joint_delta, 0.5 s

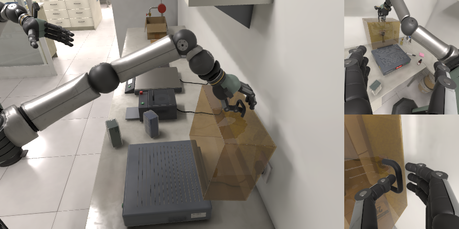R joints 101 8 65 47 71 -15 -96, 713 -668 406, 49 -49 -72, 52 -51 69, 22, tips 0 -21 144, 23 16 145, 0 20 146, -23 17 146. L joints 95 56 -47 126 -47 29 -149, 408 10 567, 9 -94 -32, -98 -15 15, 126, tips 0 76 145, 23 -74 147, 0 -74 147, -23 -74 147. Torso joints 920. Camera 41 -938 878, 59 54 -60, 66 -75 -2

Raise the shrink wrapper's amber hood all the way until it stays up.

R503486490526518496484507t500494502i500507501m500503500r500506501 L500501500500500501500500
